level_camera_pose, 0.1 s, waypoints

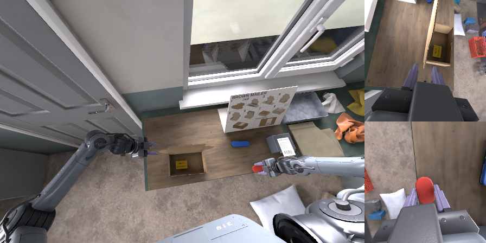R 492 927 37, -24 97 -2, -26 -5 97, 43. L -146 734 125, 57 82 4, 9 -1 -100, 36. Base. Head -17 69. Camera 963, 0 93 36, 100 0 0
R623732259476597498474495597043 L463684281557582504509499400036 B500500500 E500500

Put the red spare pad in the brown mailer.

R619719260476597498473495596033 L464684281557582504509498400036 E501499
